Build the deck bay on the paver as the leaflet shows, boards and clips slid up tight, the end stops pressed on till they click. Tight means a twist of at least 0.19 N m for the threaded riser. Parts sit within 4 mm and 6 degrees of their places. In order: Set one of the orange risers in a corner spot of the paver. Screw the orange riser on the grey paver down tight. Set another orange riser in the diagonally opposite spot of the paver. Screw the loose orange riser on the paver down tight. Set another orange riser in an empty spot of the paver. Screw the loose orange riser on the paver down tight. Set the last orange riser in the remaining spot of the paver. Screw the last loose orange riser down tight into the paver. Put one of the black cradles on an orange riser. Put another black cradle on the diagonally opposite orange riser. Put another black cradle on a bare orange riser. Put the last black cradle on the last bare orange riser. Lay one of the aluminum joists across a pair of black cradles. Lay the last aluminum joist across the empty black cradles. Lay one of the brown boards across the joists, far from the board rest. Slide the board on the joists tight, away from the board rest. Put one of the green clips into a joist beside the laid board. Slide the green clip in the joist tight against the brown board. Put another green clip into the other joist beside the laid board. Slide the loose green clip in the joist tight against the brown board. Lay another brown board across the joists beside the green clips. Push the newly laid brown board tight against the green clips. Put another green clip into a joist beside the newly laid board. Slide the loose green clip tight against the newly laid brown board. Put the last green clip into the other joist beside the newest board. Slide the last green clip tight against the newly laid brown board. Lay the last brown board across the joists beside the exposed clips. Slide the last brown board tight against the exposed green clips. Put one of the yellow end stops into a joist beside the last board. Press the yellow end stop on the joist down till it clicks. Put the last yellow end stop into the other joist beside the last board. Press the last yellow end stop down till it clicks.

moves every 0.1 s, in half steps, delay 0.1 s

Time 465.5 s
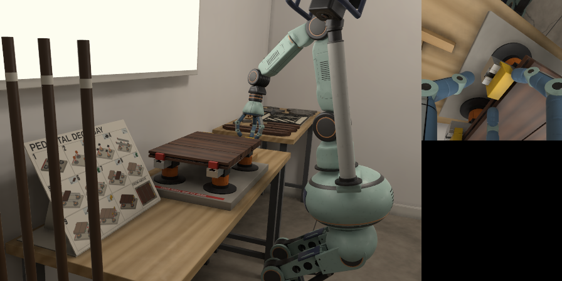C513 R542590670490598483465480408061t500465645i535518646m465522643e600474636

R504526497
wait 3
Rt500499500i493498499m505495502
R503526499t500496501i496500500m503496503
Rt500494501i500502500m500498503
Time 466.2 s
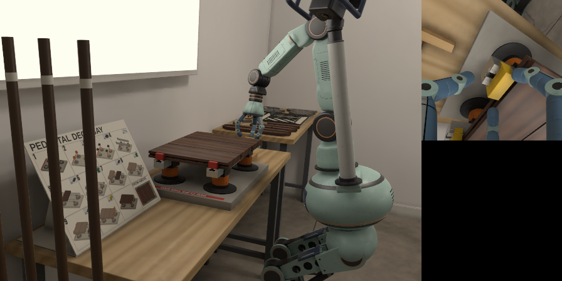C513 R542590670489598483465480409063t500464646i536519646m465523643e599474636

Rt500493501i501503501m498498504
hold
Rt500498500m497496505
Ri499502500
